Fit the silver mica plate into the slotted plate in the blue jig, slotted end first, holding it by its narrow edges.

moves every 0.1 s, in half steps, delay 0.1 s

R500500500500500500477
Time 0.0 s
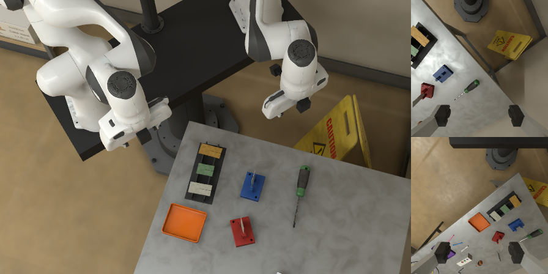C565 R434888428500600500585500553080e363837525 L541904456500600500585500553080e530835574

R507510497498496496500 L507496506
R518528492495488493500 L518492512
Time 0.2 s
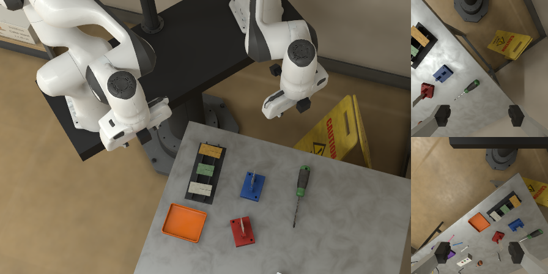C565 R434888427500600500585500553080e363837525 L541904456500600500585500553080e530835574

R533550485491478489500 L532486519
R546570480488472483500 L539482524
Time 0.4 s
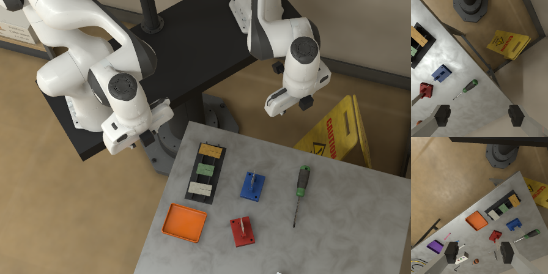C565 R436892426504600498581499559057e363837524 L544903457500600500585500553080e531835575

R550584480487470482500 L543478527
R552586479487470482500 L543480527
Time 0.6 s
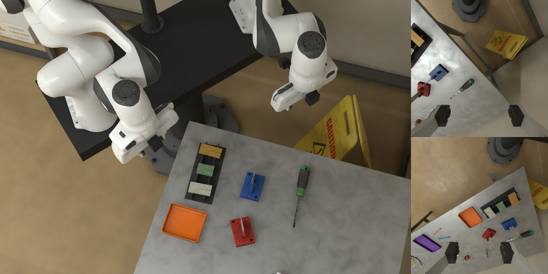C565 R442901424510599494574496567057e363836522 L548900460500600500585500553080e531834578

R549586478486470482500 L544480526
R548586481485468480500 L544480526
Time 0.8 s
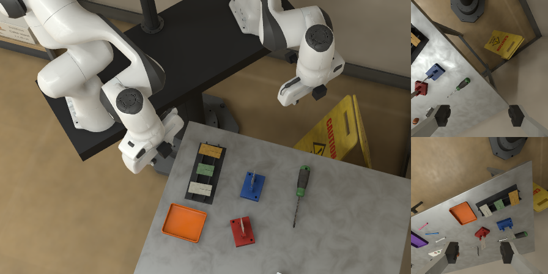C565 R447910421517598492565495576057e364835518 L553898463500600500585500553080e531834580

R547588482487468480500 L545478528
R547590482487470480500 L545478528
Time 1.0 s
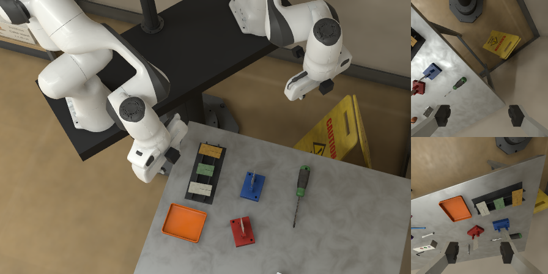C565 R453919419525596490555495584057e366834512 L558896466500600500585500553080e531833583

R543590483487470480500 L543480527
R538588487487470480500 L540480526
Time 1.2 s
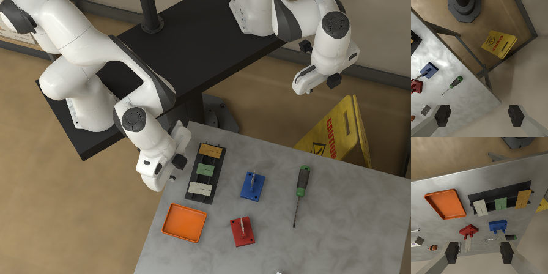C565 R458929417533594489544495590057e370832505 L563894469500600500585500553080e531833585

R530582489487474482500 L538482522
R521572493489478485500 L530486517
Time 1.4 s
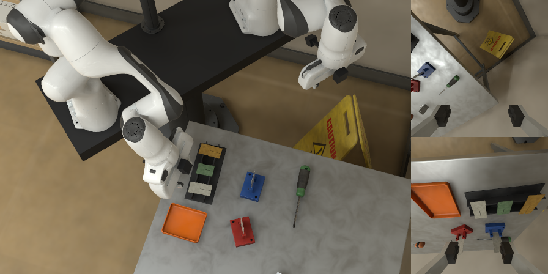C565 R462939416541590489533496594057e376832497 L568891472500600500585500553080e531833587

R513556494491484491500 L518492512
R509540496493492494500 L509496505
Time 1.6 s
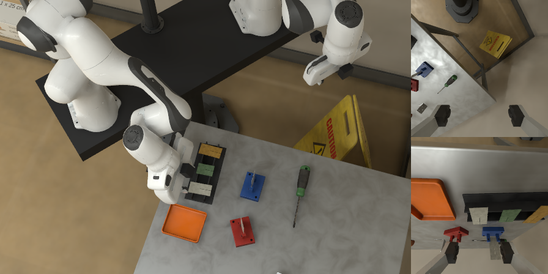C565 R464946415547588489525498597057e383833491 L570890474500600500585500553080e532833588

R506524499497496497500
R503510501
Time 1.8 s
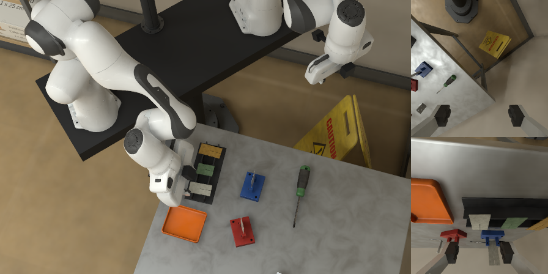C565 R465950415549587489522500597057e388834489 L571890474500600500585500553080e532833588

hold
hold
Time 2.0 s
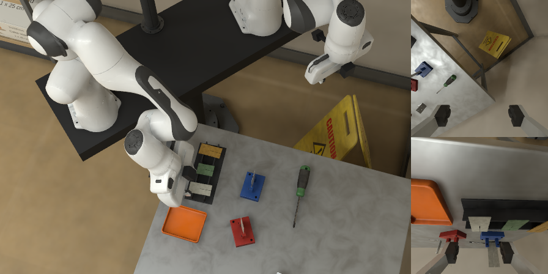C565 R465950415549587489522500598057e389834488 L571890474500600500585500553080e532833588

hold
R507512497
R515526495
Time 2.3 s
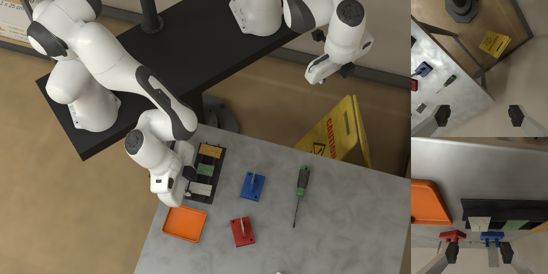C565 R465950415549587489522500598057e389834488 L571890474500600500585500553080e532833588

R520536496
R518534496
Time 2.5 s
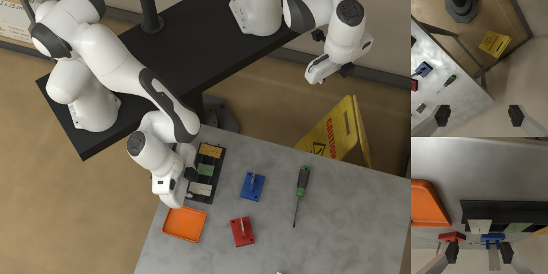C565 R466953415549587489522500598057e393835487 L571890474500600500585500553080e532833588

R516530497
R514524498
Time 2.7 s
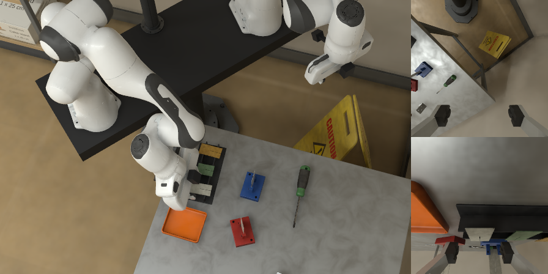C565 R468957414549587489522500598057e398837485 L571890474500600500585500553080e532833588

R510516498
R505510498
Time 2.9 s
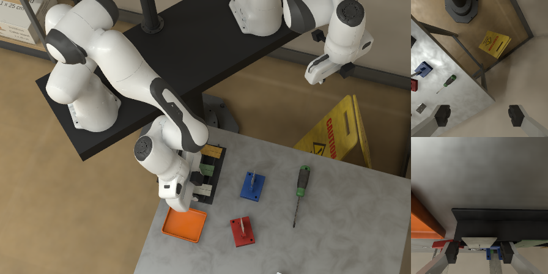C565 R470960414549587489522500598057e401838484 L571890474500600500585500553080e532833588

hold
R500502500
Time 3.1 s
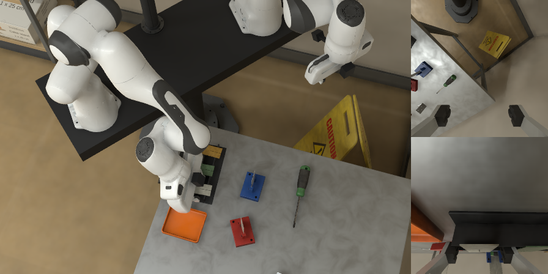C565 R471961414549587489522500598057e403839483 L571890474500600500585500553080e532833588

R500500500500500500460
R500500500500500500460
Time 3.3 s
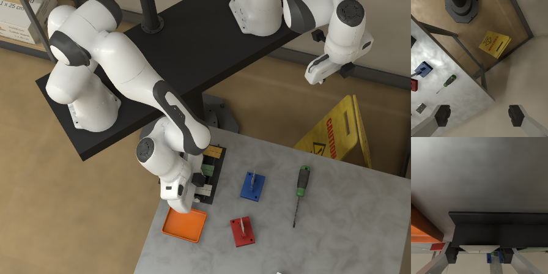C565 R471961414549587489522500598057e403839483 L571890474500600500585500553080e532833588

R500500500500500500460
hold
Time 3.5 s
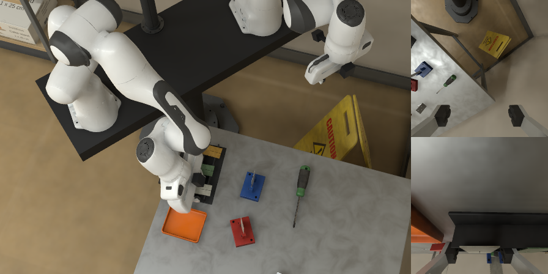C565 R471961414549587489522500598057e403839483 L571890474500600500585500553080e532833588

R500500500500500500460
R500500500500500500490
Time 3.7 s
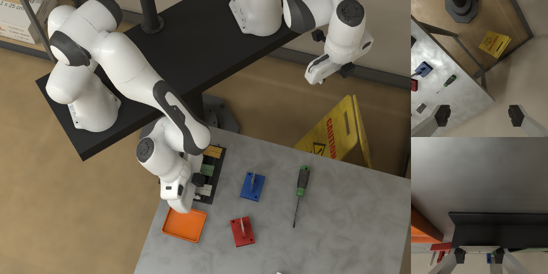C565 R471961414549587489522500598035e403839483 L571890474500600500585500553080e532833588

R500500500500500500490
R500500500500500500490
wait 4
R500486500500498500500
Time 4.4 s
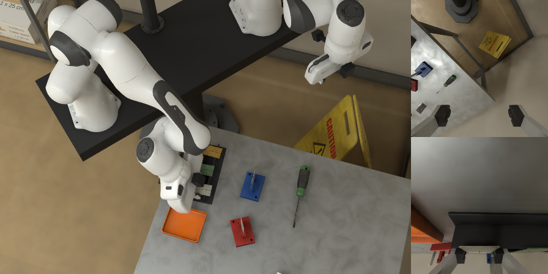C565 R471961414549587489522500598036e403839483 L571890474500600500585500553080e532833588

R502470499499496503500
R504458500493492510500
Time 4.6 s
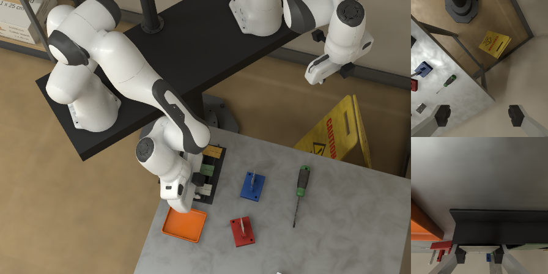C565 R471959414549587489521500598036e402838484 L571890474500600500585500553080e532833588

R509454500490488517500
R513452501487484521500
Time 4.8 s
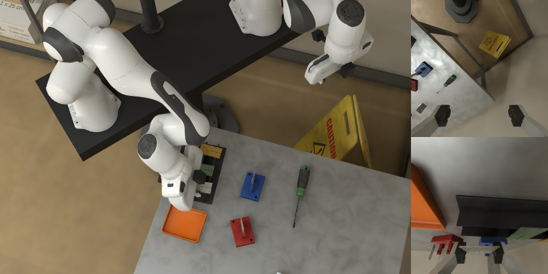C565 R472954414544589489517504598036e399837485 L571890474500600500585500553080e532833588

R516454502487482521500
R519456504487482521500
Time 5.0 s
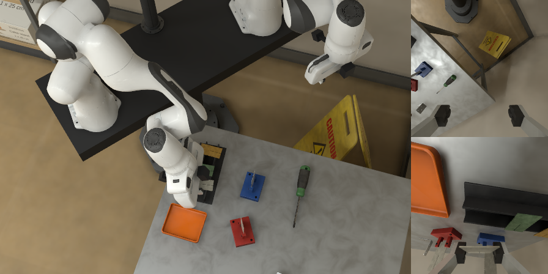C565 R474948414536592487509511599036e393835487 L571890474500600500585500553080e532833588

R525454502486480522500
R529456502485478526500
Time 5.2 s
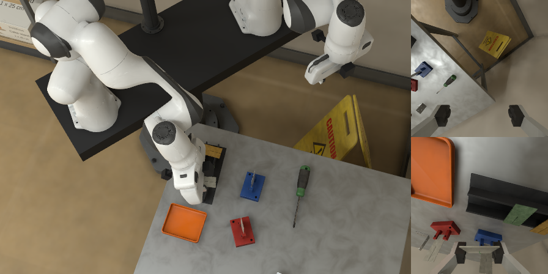C565 R476944414530594485503515599036e391835488 L571890474500600500585500553080e532833588

R533460501484478527500
R536464502484480527500
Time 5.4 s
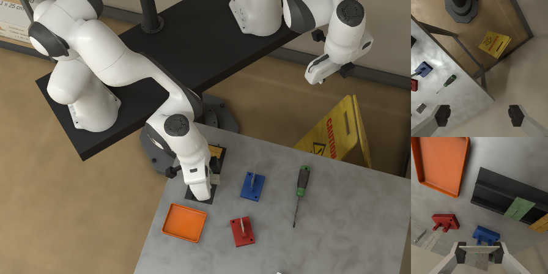C565 R479939414522596481493521598036e390835488 L571890474500600500585500553080e532833588

R536470502485480526500
R538474501485478526500
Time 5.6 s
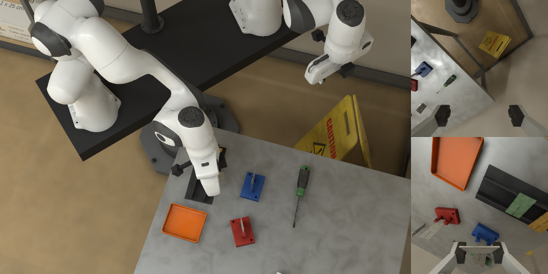C565 R483936414514596477483526595036e391835488 L571890474500600500585500553080e532833588

R538476501484478527500
R538480501484480527500
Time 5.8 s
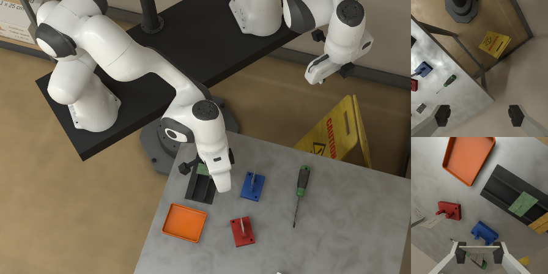C565 R488932414504595470469529591036e395836488 L571890474500600500585500553080e532833588

R538484501484480527500
R536486502484480527500
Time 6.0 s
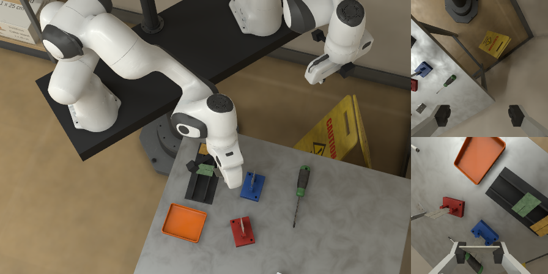C565 R492931415497594465459531586036e399837488 L571890474500600500585500553080e532833588

R534488502484480527500e540512506
R533490501484480527500
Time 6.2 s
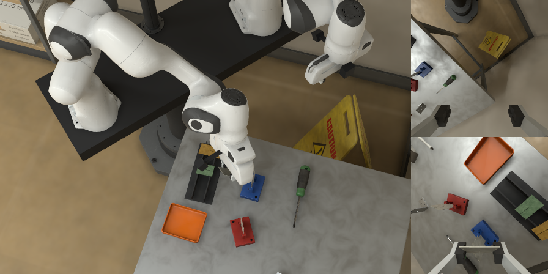C565 R495929415492591460452531582036e401837488 L571890474500600500585500553080e532833588

R533494501484480529500
R529496502484480527500
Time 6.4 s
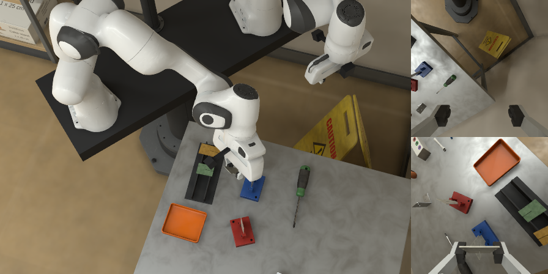C565 R498928415486588454442531576036e406839489 L571890474500600500585500553080e532833588

R529498502484478527500
R527498501484478527500
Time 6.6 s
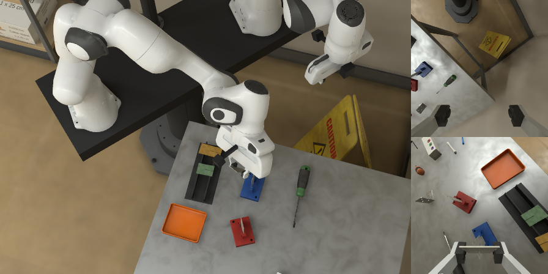C565 R502928415481583448433528569036e410841489 L571890474500600500585500553080e532833588

R526500499484480527500
R524502500484480527500
